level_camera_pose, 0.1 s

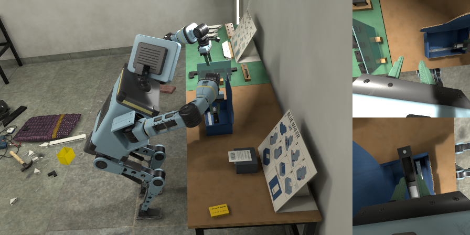R 82 1195 1499, 0 98 -21, -100 0 0, 29. L 80 1023 1794, 17 98 -6, -33 0 -94, 40. Base. Camera 1326, -8 63 78, 99 12 0
R520799625500598479400500500029 L520756698517598494467500406040 B500500500

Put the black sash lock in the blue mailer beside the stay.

R522799638500598479400500500000
